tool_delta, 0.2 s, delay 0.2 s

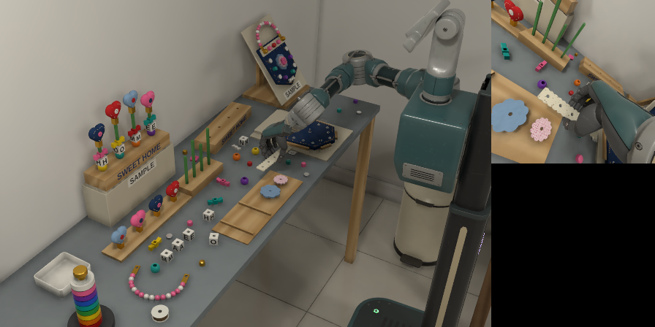R 87 1085 1597, 0 100 0, -85 0 52, 26, tips 16 25 124, 21 66 125, 4 65 125, -13 63 122, -28 62 109. Base. Camera 1155, 0 57 82, 100 0 0

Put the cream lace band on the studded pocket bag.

R404525500500500500485t499505499i500497499m500499500r500499500l500500500
